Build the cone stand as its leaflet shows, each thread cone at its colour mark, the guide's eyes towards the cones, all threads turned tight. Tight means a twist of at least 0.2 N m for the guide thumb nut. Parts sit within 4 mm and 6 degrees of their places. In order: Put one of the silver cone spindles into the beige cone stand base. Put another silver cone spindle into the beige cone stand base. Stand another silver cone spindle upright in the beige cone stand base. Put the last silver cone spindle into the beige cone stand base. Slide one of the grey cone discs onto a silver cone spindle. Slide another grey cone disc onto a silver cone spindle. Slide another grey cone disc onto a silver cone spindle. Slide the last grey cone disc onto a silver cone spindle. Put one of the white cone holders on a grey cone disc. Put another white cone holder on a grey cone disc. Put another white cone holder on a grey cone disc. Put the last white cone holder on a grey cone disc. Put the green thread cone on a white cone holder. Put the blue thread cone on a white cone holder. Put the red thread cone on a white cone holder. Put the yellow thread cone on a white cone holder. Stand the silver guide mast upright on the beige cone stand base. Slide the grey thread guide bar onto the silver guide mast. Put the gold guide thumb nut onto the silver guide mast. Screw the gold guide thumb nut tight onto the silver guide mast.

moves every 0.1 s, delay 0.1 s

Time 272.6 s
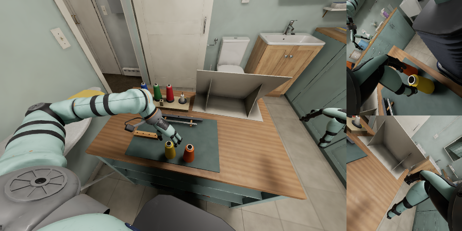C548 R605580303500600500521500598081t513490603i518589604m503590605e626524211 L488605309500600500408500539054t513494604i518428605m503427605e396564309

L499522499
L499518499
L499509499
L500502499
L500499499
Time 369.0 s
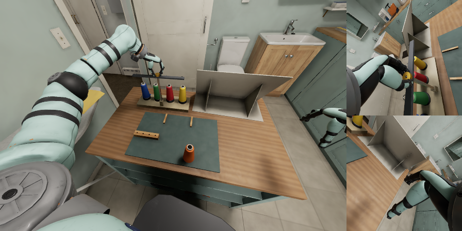C548 R605580303500600500521500598081t513490603i518589604m503590605e626524211 L473576394500600500409500458017t514476604i520446605m505445605e418546323

Lt500475490i498513496m499512495
Lt500474490
Li498513495
L500497498i497513495
hold
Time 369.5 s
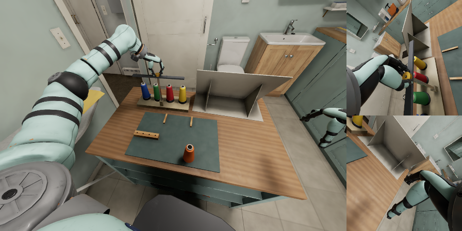C548 R605580303500600500521500598081t513490603i518589604m503590605e626524211 L473576394500600500409500458016t514475604i521447605m504446605e418546323

hold
L500498499500515500500
L500498499500528500500
L501498498500521500500t499478491i498512496m501511495
Lt500475489i498513495m501512494
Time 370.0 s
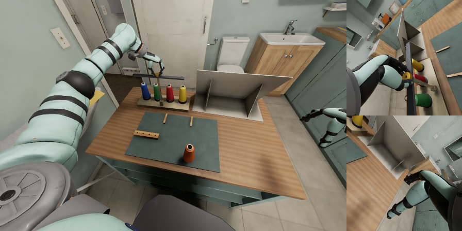C548 R605580303500600500521500598081t513490603i518589604m503590605e627524211 L473576394501600500402500482016t514475604i520447605m504446605e426546326

Lt499475489
Lm500512495
hold
L500497498501501500500
L500497498501505500500
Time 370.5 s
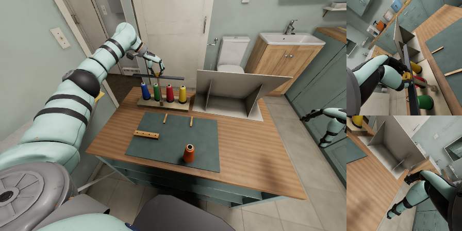C548 R605580303500600500521500598081t513490603i518589604m503590605e627524211 L473576394500600500401500484016t514475604i521447605m504446605e426546326

L500498498500509500500
L501498498500507500500
L501498497500503500500
hold
hold
